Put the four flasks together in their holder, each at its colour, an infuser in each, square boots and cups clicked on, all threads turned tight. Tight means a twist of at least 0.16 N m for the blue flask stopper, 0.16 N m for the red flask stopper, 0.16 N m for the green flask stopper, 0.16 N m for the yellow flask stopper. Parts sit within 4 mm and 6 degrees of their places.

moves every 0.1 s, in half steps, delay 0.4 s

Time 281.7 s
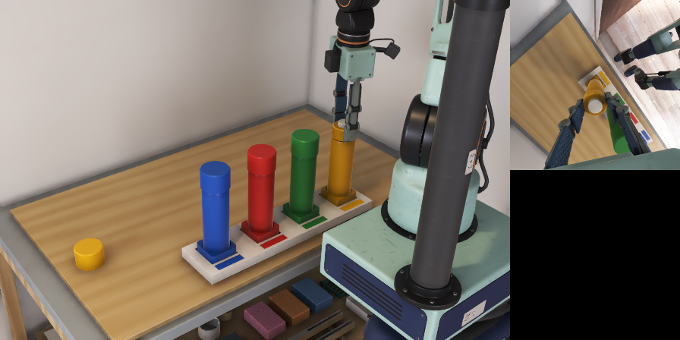C531 R550663567499600500518500402047e582535508

hold
hold
hold
R500502500500504500525
hold
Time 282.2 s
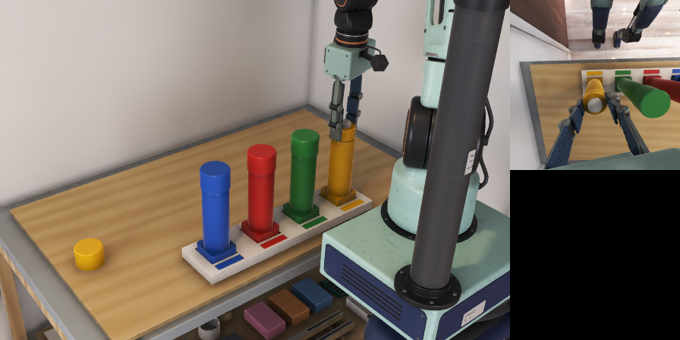C531 R550663567500600500436500423047e576534506

hold
hold
hold
hold
R500486500
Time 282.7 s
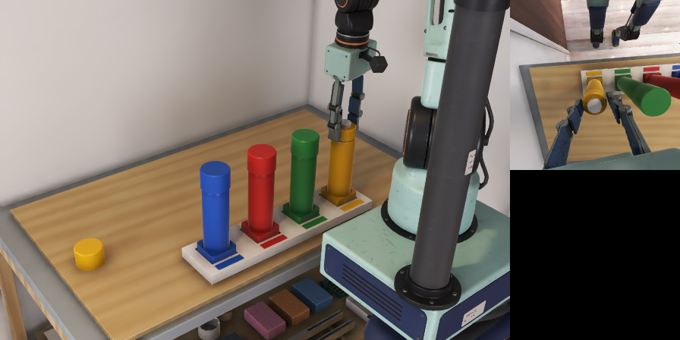C531 R550664567500600500434500425059e576534506

R500462500
R489440503500494500500
R468428502500486500500
R438438502498480499500
R406464502498476499500
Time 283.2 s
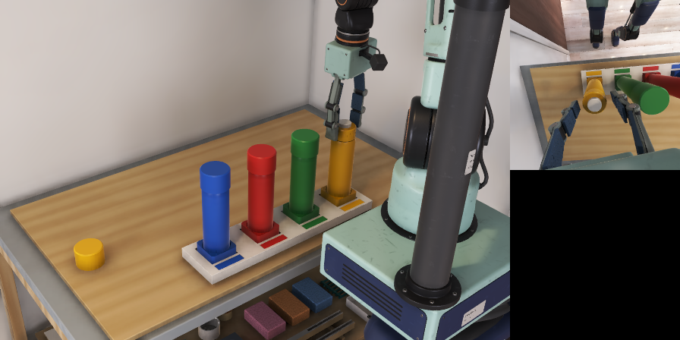C531 R550661567500600500434500425072e576534505

R384494496498470499500
R380514482500468500500e478516545
R383528469499466502500
R384536463501464503500
R388542458502462501500
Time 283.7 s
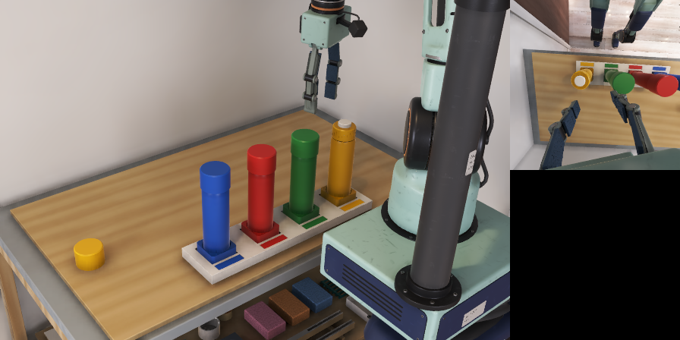C531 R533647567500600500447500415072e572531500

R392542454500460500500
R393544452499460502500e450534545
R392546451501460503500e445538544
R393546450501458503500
R394546448501458503500
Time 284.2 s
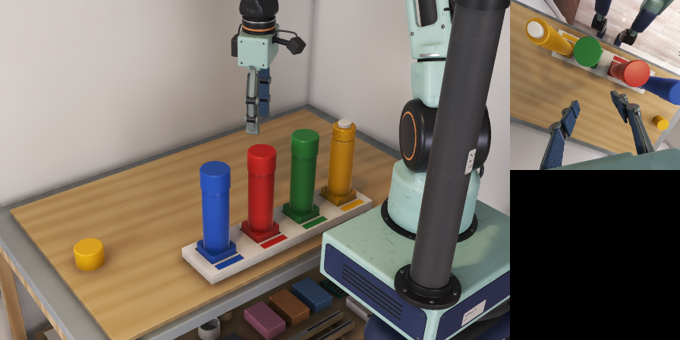C531 R502656558501600500479500402072e562537512

R396546447499460502500
R397546445499460502500e425554520
R398546444501462503500e424558515
R398548444501464503500e421560504
R400548442501464503500e419564496
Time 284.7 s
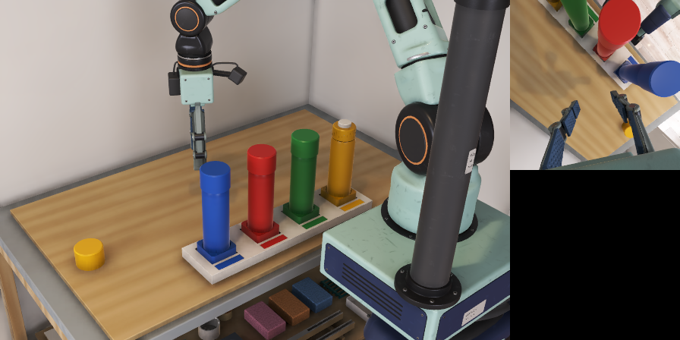C531 R472669543501600499518499402072e545548523

R401548440501466503500e419566487
R402550439501468503500e419570479
R405552441501472503500e421572472
R422550451501478503500e435568473
R444544464501484503500
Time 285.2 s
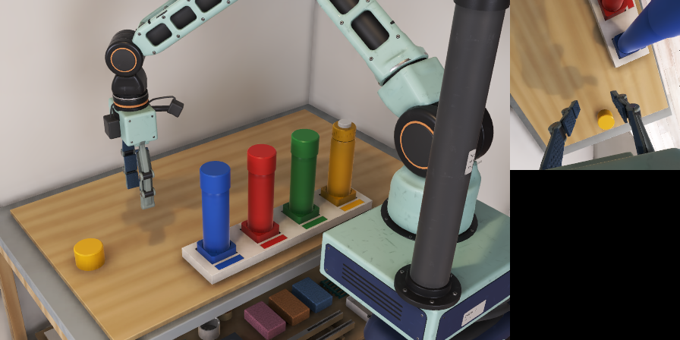C531 R444682527501600499552499414072e522565526

R467528480501492503500
R487512495
R497502501499500502500
hold
R500498500500500500500
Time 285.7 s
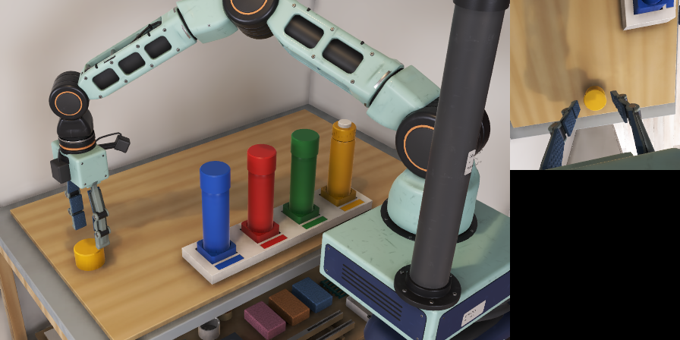C531 R424696514501600499569499428072e503584519

hold
hold
R500514500
R501530498
R501538498
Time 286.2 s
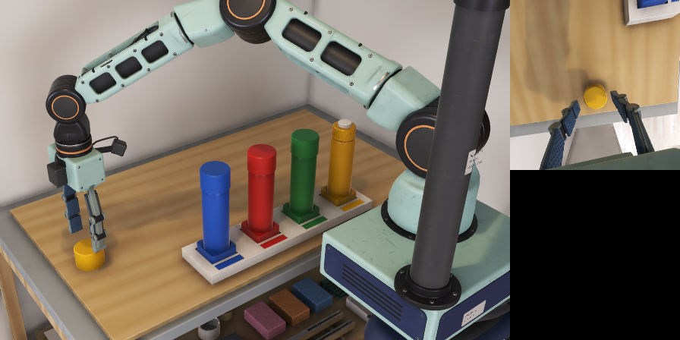C531 R423696514500600499569499428072e501586518

R500538500
R500532500
R500524500
R500512500
hold
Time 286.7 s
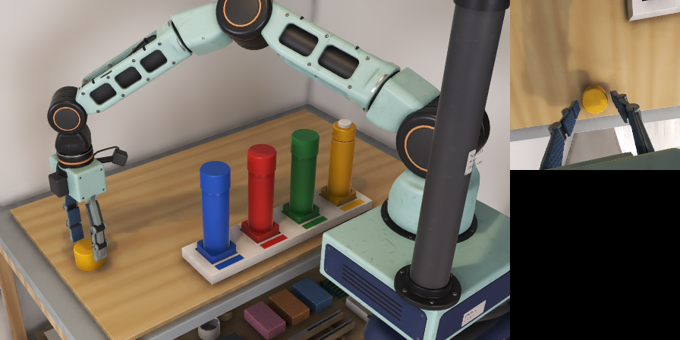C531 R423703513501600499569499428072e500589518

hold
hold
R500500500500500500474
hold
hold
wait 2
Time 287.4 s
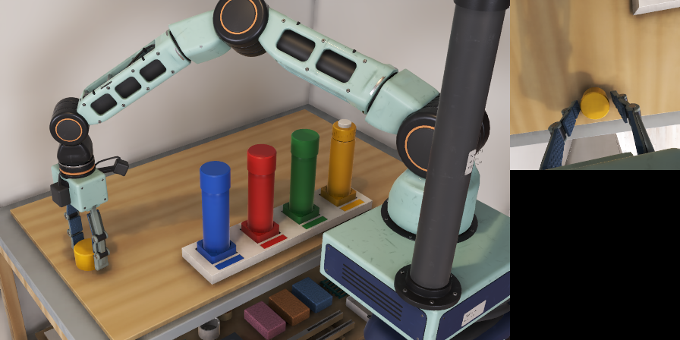C531 R423707514500600500569499428072e499592518

hold
hold
hold
R500488500
R500464500
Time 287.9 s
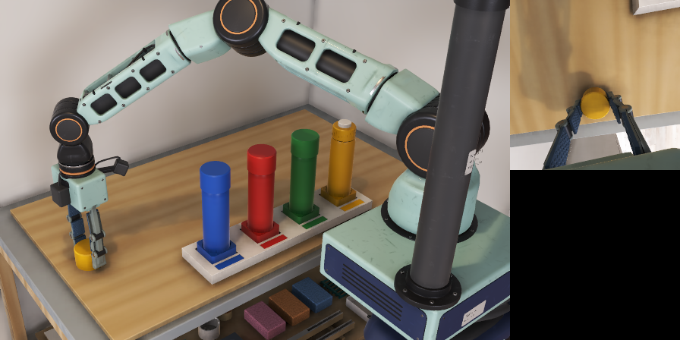C531 R423707514500600500569499428055e499592518

R512436507e522460511
R532416521e541438520
R555414540501498498500e556428527
R575424550502498497500e567428528
R587436557503500495500e573430525
